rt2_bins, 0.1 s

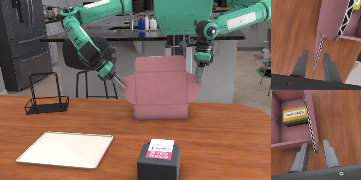R 575 -309 167, 0 64 -77, 100 0 0, 29. L 577 18 192, 0 -13 -99, -100 1 0, 30. Base. Camera 1685 -176 542, -94 -7 -33, -5 100 -5

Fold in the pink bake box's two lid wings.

0 128 128 128 128 128 128 196 128 128 128 128 128 128 191 128 128 128
